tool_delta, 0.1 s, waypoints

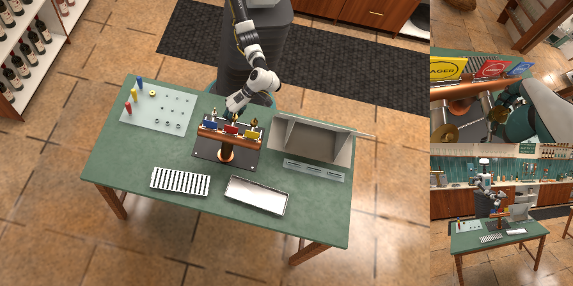R 165 1322 803, 0 100 0, -87 0 -49, 24, tips 15 28 124, 24 66 125, 6 67 125, -10 41 57, -21 41 51. Base. Camera 1552, 5 89 45, 100 -6 0

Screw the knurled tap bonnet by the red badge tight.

R499501499499500526485t502516496i498492497m500492497r500499501l501500500 B500500500
